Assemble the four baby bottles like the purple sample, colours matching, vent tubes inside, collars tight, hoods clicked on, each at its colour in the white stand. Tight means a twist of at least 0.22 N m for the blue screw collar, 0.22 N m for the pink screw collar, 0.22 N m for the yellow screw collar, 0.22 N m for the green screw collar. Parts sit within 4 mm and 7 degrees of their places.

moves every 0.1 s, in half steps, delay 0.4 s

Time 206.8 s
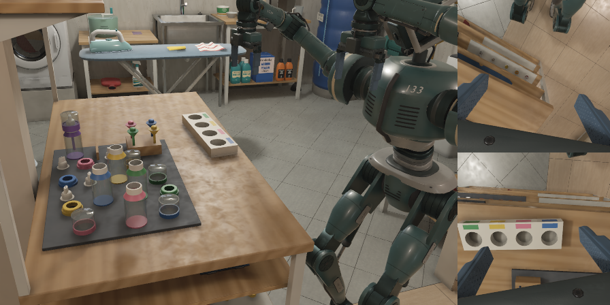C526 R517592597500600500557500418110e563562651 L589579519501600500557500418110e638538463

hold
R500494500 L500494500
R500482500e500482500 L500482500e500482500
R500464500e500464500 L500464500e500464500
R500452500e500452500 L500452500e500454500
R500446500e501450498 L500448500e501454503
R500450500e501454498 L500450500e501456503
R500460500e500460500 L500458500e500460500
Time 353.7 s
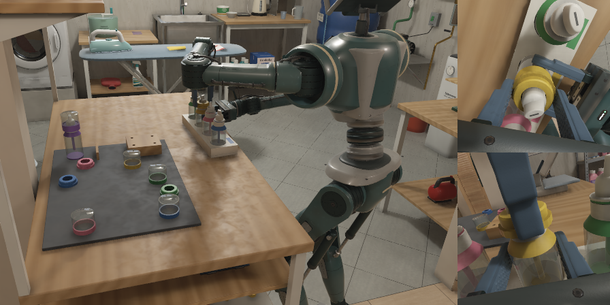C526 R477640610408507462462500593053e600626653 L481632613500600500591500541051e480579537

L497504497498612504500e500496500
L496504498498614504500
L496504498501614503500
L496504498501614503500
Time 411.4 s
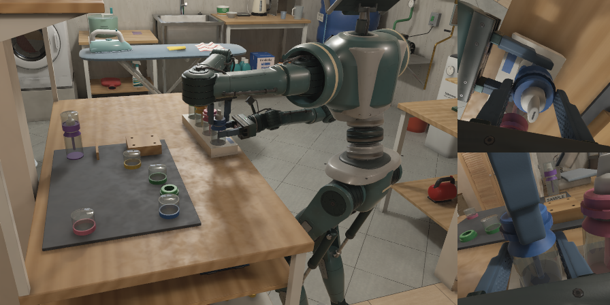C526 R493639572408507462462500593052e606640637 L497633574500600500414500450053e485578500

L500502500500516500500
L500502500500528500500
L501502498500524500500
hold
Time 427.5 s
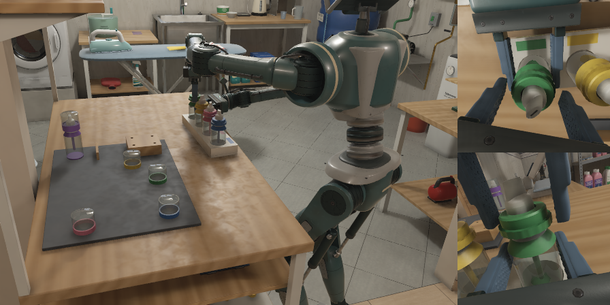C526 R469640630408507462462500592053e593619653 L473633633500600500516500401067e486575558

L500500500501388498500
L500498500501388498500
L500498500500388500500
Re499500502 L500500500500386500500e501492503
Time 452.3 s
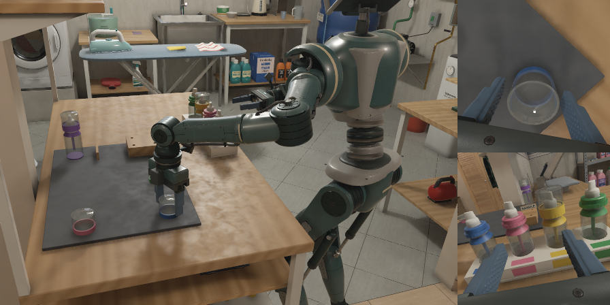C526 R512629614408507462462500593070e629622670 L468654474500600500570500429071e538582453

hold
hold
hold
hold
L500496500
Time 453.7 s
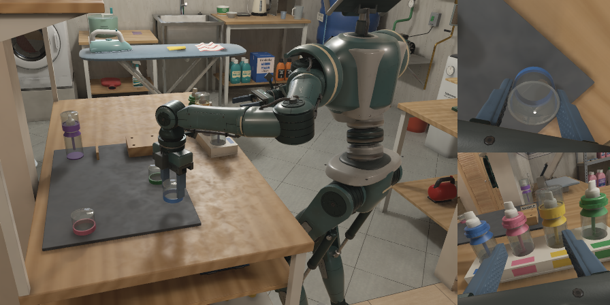C526 R512629614408507462462500593070e629622670 L471644483500600500570500429053e539581452

L532460603
L533460604e431496533
L532460601500498500500e426500540
L532460601
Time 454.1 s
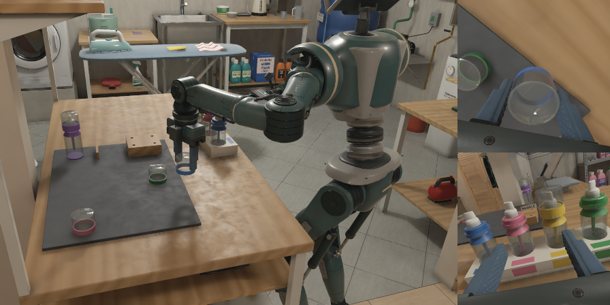C526 R512629614408507462462500593070e630622670 L477635505500600500570500429053e533580454

L532458603
L532460603
L532460603
L532460603
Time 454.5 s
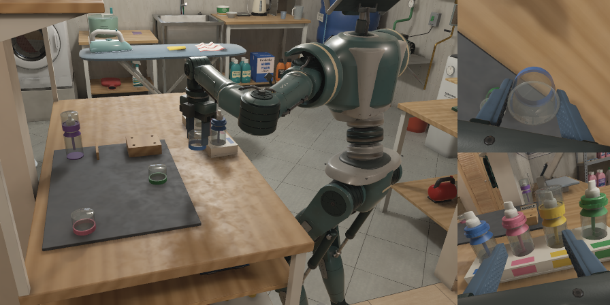C526 R512629614408507462462500593070e629622670 L483627526500600499571500429053e519579460

L532458603
L532460601
L529468593e453468597
L520490565e472482564
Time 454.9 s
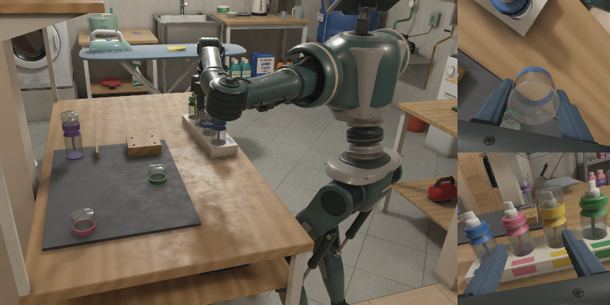C526 R512629614408507462462500593070e630622670 L490618548499600499571500429053e500576475

L510512533e489494530
L503518512e496504509
L500510504
hold
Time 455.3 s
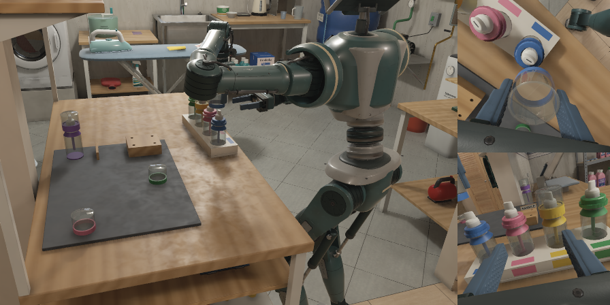C526 R512629614408507463462500593070e630622670 L496610570500600499571500429053e486571497

hold
hold
L501522498
L501544498
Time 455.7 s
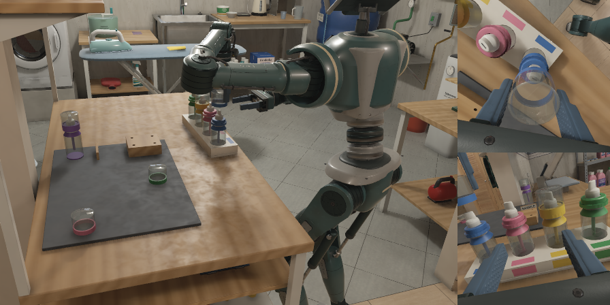C526 R512629614408507462462500593070e629622670 L497613574500600500571500429053e485570501

L500546500
L500534500
L500530500
L500530500
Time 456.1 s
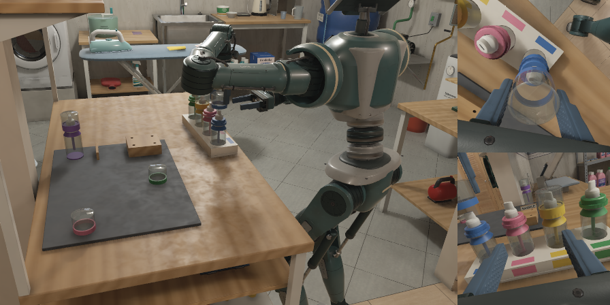C526 R512629614408507462462500593070e630622670 L497616574500600500571500429053e485571501

L500528500501500498500
L500524500
L500514500
hold
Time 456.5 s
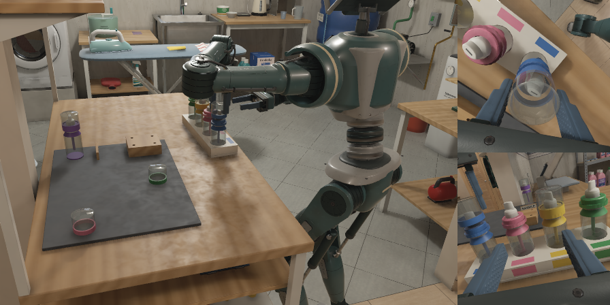C526 R512629614408507462462500593070e630622670 L497623574500600500571500429053e485574500

hold
L500510500
L500516500
L500522500500500500500
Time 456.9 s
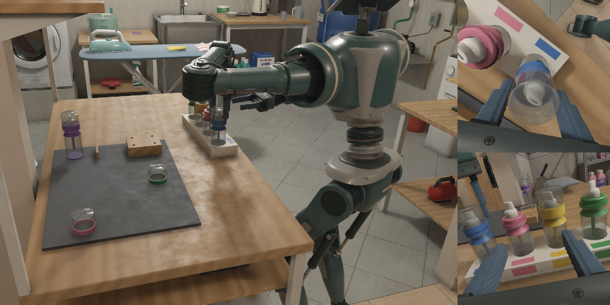C526 R512629614408507462462500593070e630622670 L497627574500600500571500429053e485575500

L500528500
hold
hold
L498512499
L500502500
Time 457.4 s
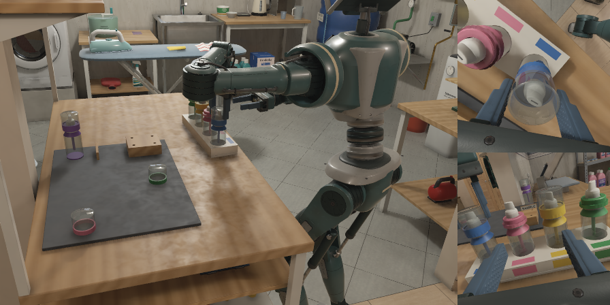C526 R512629614408507462462500593070e630622670 L497627574500600500571500429053e485575500

L500494500
L500486500
L500486500
hold
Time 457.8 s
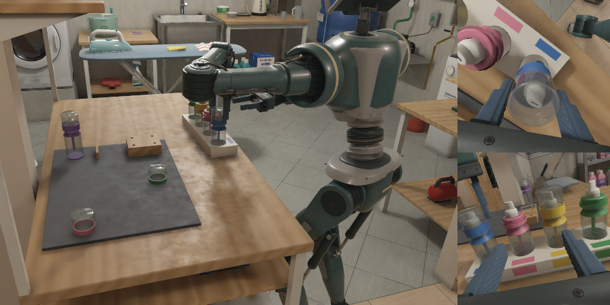C526 R512629614408507462462500593070e630622670 L497628574500600500571500429053e485575500

hold
hold
L500508500
L500514500500500500515
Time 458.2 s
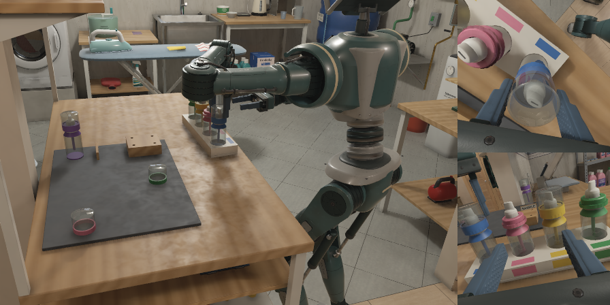C526 R512629614408507462462500593070e629622670 L497626574500600500571500429053e485575500

L500512500
hold
hold
L501496498
L501478498
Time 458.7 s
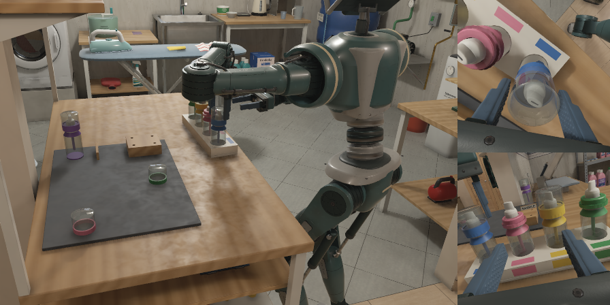C526 R512629614408507462462500593070e629622670 L497628574500600500571500429063e485575500

L499458497
L493436491500492500500
L484432476501484498500
L465462450503466497500
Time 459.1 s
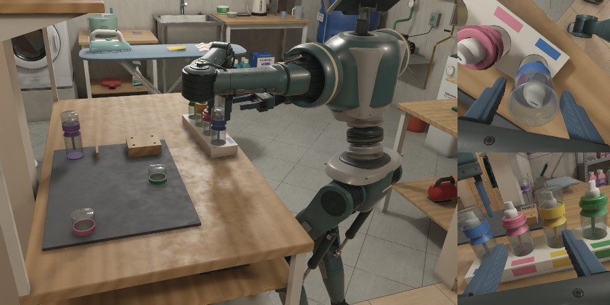C526 R512629614408507462462500593070e630622670 L497627574500600500571500429068e485575500

L449500426503450497500
L440520413503442497500
L439524410503440497500
L440524413503442497500
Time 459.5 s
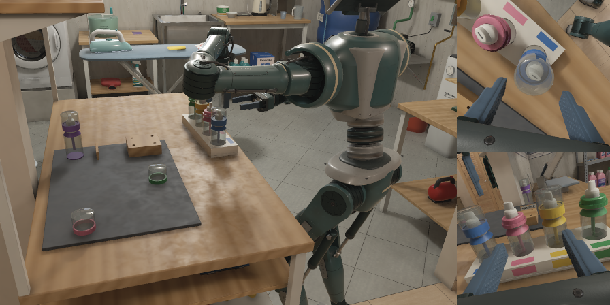C526 R512629614408507462462500593070e630622670 L495615571501600501576500436068e486573497

L440524413504442500500
L440522413504442500500e558512442
Re499502502 L440522413504440500500e554514451
L439522415504442500500e549510462
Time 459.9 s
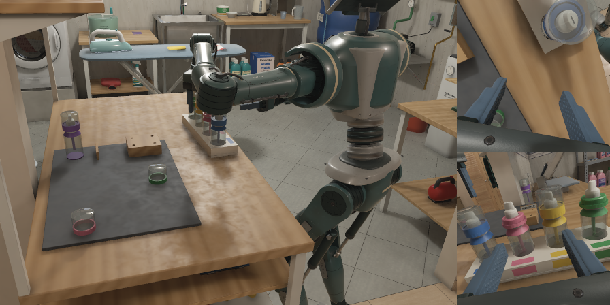C526 R512629614408507462462500593070e630622670 L483619552502600504596499473068e497576479

L438522412504442502500e545506467
L438522412504442502500
L440522413504442502500
L439522415503442503500
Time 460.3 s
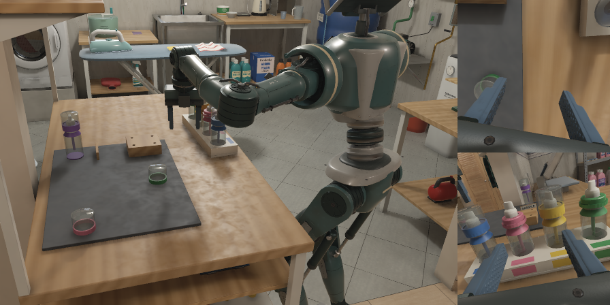C526 R512629614408507462462500593070e629622670 L470623534500600508599499516068e509578467

L438522412503440503500e517504490
L437522409503440503500e509506495
L436522411503442503500e503504499
L438522412501442503500e497502503
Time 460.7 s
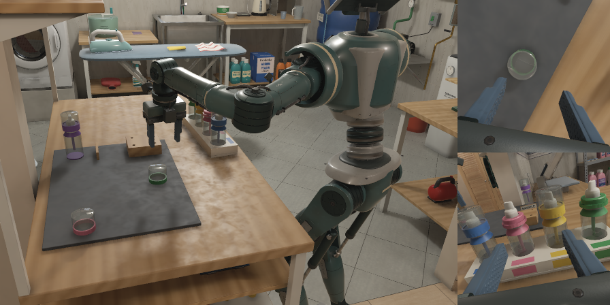C526 R512629614408507462462500593070e630622670 L458628515495599510583499555068e517579461

L438522412500442504500
R500500500 L438522412500442504500
L436522411500442504500
L436522411500442504500
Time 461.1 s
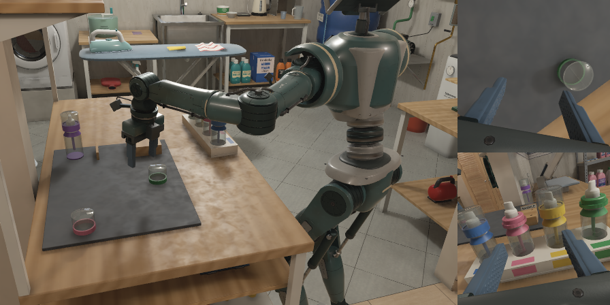C526 R512629614408507462462500593070e630622670 L445633496489599508552499585068e520579460

L438522412499442506500
L439522415499442506500
L444520423498448504500
L459514443498462504500
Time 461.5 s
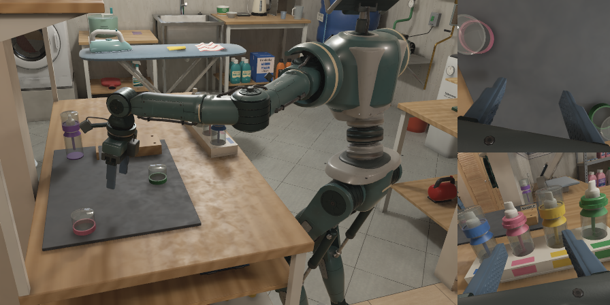C526 R512629614408507462462500593070e630622670 L432637476484599503512499599068e516579462

L474508465498476504500
L485504480499488502500
L492502494500494500500
hold
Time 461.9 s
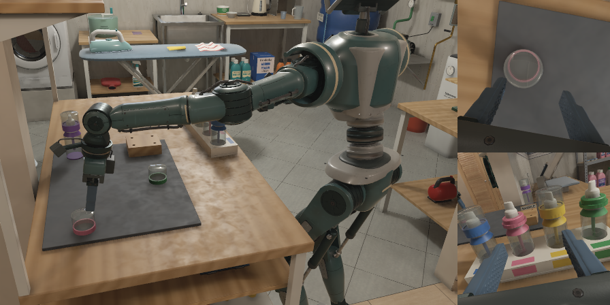C526 R512629614408507462462500593070e630622670 L421642458482598495472500596068e506578469

L500500500
hold
hold
L498514499
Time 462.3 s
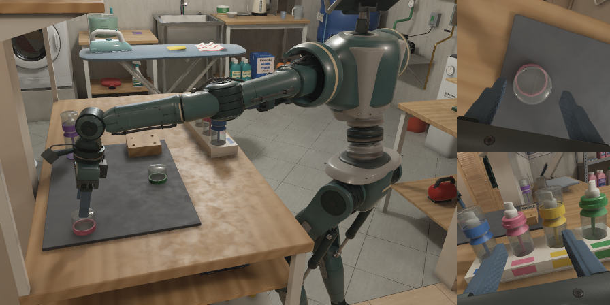C526 R512629614408507462462500593070e630622670 L418643455481598493464499593068e501578474

L499528497499500502500
L499538497
L501542498
L500536500
L498526499497500501500
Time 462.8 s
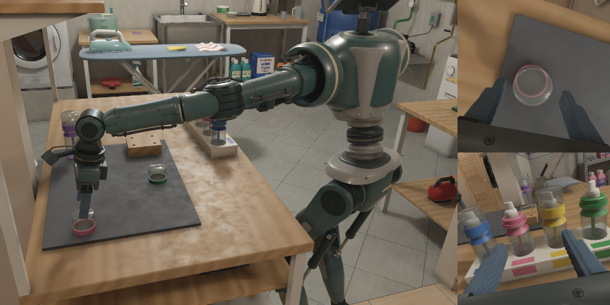C526 R512629614408507462462500593070e630622670 L418644454481598493464500593068e501578474

L498512499
hold
hold
L500500500500500500476
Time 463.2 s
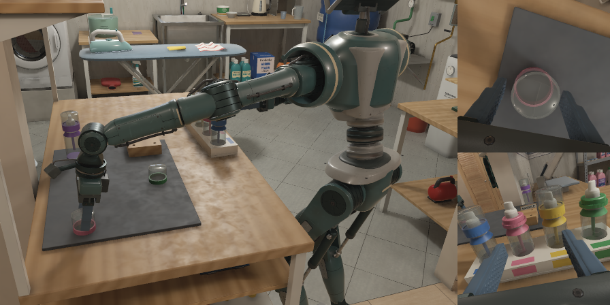C526 R512629614408507462462500593070e630622670 L418653454480598492464500593068e499579476

hold
hold
hold
hold
hold
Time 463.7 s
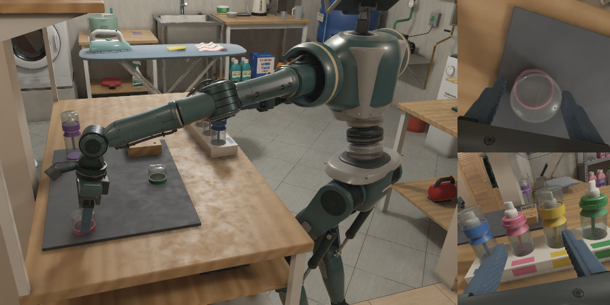C526 R512629614408507462462500593070e630622670 L418653454480598492464501593065e499579476

L499496502
L501480503
L504460506501502498500
L517444527503504499500e536498463
L532440553500506500500e554504447
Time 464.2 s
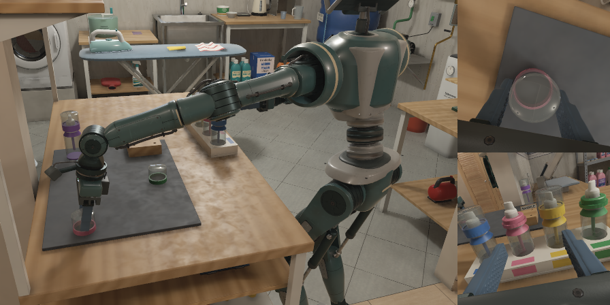C526 R512629614408507462462500593070e630622670 L418653454480598492464501593053e499579476

L544448574500510500500
L550464587500512500500
L553476593501512498500
L556478596501512498500e531502479
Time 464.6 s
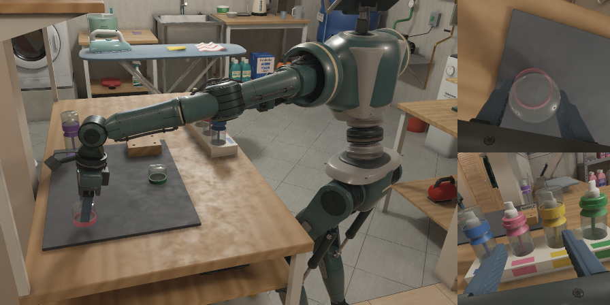C526 R512629614408507462462500593070e629622670 L420645458480598493466500594053e506579469

L556476596501512498500e524506484
L554476596501514498500e516502489
L554478596501514498500e509500495
L556478596501512498500e503498497
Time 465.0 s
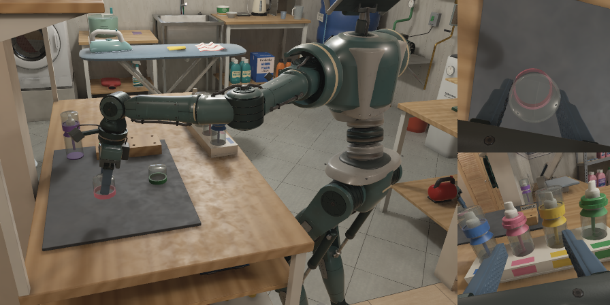C526 R512629614408507462462500593070e630622670 L430637476479598494474501596053e516579462

L556478596501512498500e494500504
L556480596501514498500
L554478597501514498500
L554478596501512498500
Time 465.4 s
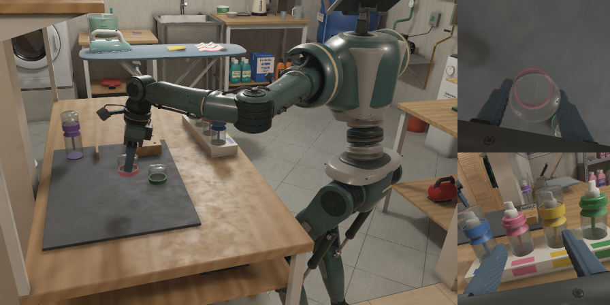C526 R512629614408507462462500593070e630622670 L439632494479598495482501598053e518579461

L556476596501512498500
L555476594501514498500
L553476593501514498500
L554476596501512498500
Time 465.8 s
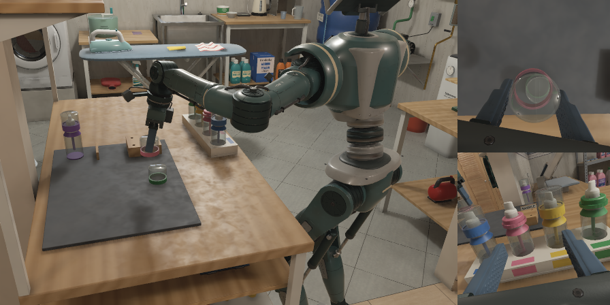C526 R512629614408507462462500593070e629622670 L450627514478598497491501600053e516579462

L554476596498512499500
L553476593500512500500
L553476593500512500500
Re500498500 L553476593501514498500e446482575
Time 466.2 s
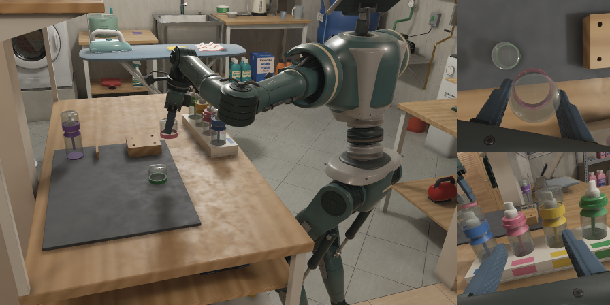C526 R512629614408507462462500593070e629622670 L462622534479598500500500600053e508577468

L553476595501514498500e450476581
L553474595500512500500
L553476593500512500500
L553476593500512500500
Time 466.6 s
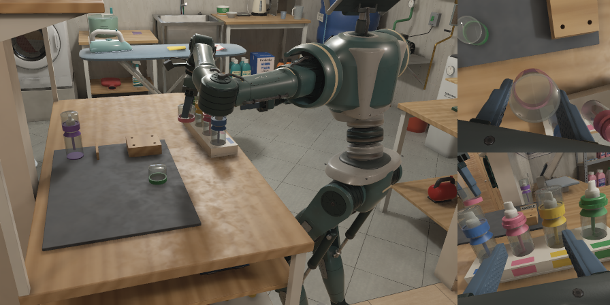C526 R512629614408507462462500593070e629622670 L473617555478598501509501600053e496576480

L552478590501512498500
L547484582500512500500
L531502555502508501500
L514518528
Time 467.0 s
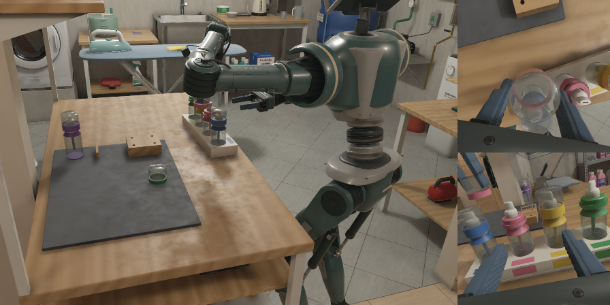C526 R512629614408507462462500593070e629622670 L484612575479598503518501598053e485571499

L505518509e499500506
L501510503
hold
hold
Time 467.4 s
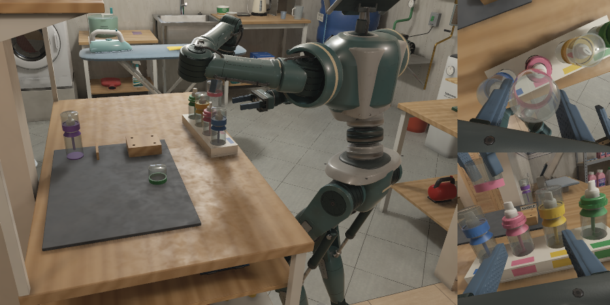C526 R512629614408507462462500593070e629622670 L493609591479598504526501597053e481568518

hold
L492502503
L484506506
L480512506
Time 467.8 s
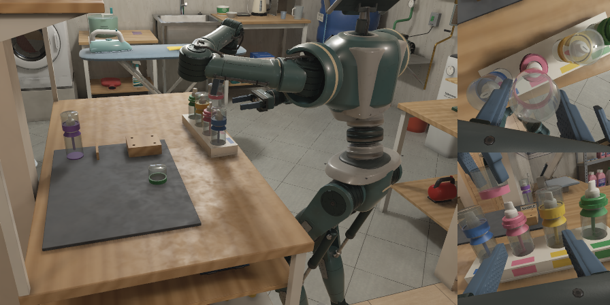C526 R512629614408507462462500593070e630622670 L494612593479598505526500597053e481568519

L481516505
L485522504
L492526503
L495530502501502498500
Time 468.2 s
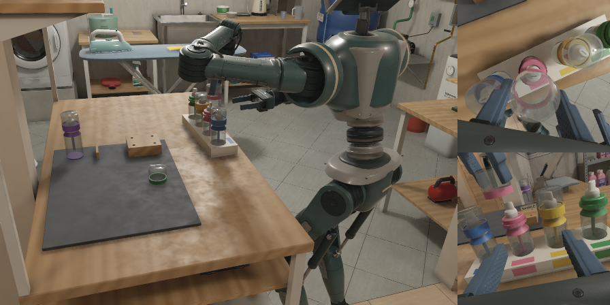C526 R512629614408507462462500593070e630622670 L492612593479598505526500597053e481568519

L497530501
L500532500500500500500
L500534500
L502532501
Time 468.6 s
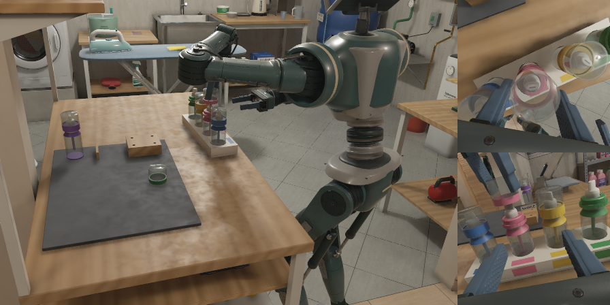C526 R512629614408507462462500593070e630622670 L489617594479598505526501597053e481570519

L500526500
L501514498
L500506500
hold
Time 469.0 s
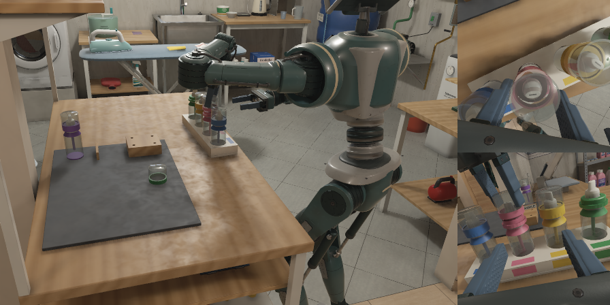C526 R512629614408507462462500593070e630622670 L489624594480598505526500596053e480573518

hold
hold
L500510500
L498516499
L497522501
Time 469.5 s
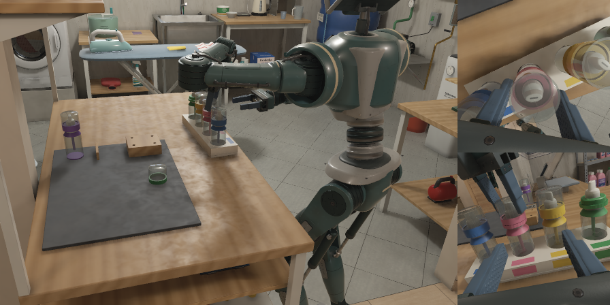C526 R512629614408507462462500593070e630622670 L489627594480598505526500596053e480574518

L497528501499500497500
L497528501
L497526501
L498516499
L500506500
L500498500
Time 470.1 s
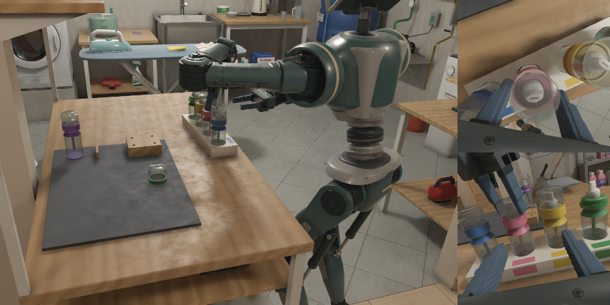C526 R512628613408507462462500593070e630622670 L489627594479598505526500596053e480575518

L500492500
L500490500
hold
hold
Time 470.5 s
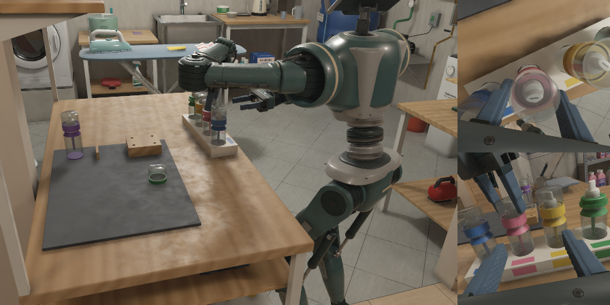C526 R512629614408507462462500593070e630622670 L489627594480598505526500596053e480575518

hold
L502504501
L502508501500500500515
L500508500
